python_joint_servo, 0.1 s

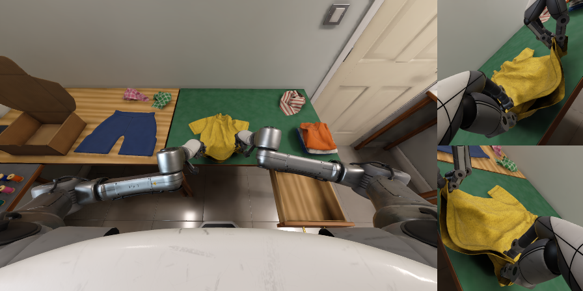R joints 31 46 -65 125 18 -66 53, 516 -106 880, 0 0 -100, 86 50 0, 0, tips 18 48 134, 28 58 137, 3 50 134, -11 49 130. L joints 24 45 -70 130 -3 -68 65, 475 92 881, 14 -6 -99, -91 40 -15, 0, tips 20 -60 130, 24 -72 135, 6 -69 133, -11 -70 131. Torso joints 810. Base. Head 0 56. Camera 126 0 1496, 56 0 -83, 0 -100 0
right.servo_j([0.548, 0.807, -1.130, 2.180, 0.313, -1.159, 0.920])
right.gripper.move(0.000)
right.move_thumb(0.018, 0.048, 0.134)
right.move_index(0.028, 0.058, 0.137)
right.move_middle(0.003, 0.050, 0.134)
right.move_ring(-0.011, 0.049, 0.130)
left.servo_j([0.427, 0.786, -1.215, 2.260, -0.060, -1.195, 1.136])
left.gripper.move(0.000)
left.move_thumb(0.020, -0.060, 0.130)
left.move_index(0.024, -0.072, 0.135)
left.move_middle(0.006, -0.069, 0.133)
left.move_ring(-0.011, -0.070, 0.131)
torso.move(0.810)
base.move(0.000, 0.000, 0.000)
head.move(0.003, 0.978)

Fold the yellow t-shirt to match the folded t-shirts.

right.move_thumb(0.023, 0.083, 0.115)
right.move_index(0.019, 0.031, 0.124)
right.move_middle(0.006, 0.041, 0.128)
right.move_ring(-0.011, 0.052, 0.131)
left.servo_j([0.444, 0.796, -1.212, 2.274, -0.022, -1.202, 1.122])
left.move_thumb(0.023, -0.083, 0.115)
left.move_index(0.023, -0.053, 0.129)
left.move_middle(0.006, -0.067, 0.132)
left.move_ring(-0.011, -0.071, 0.131)
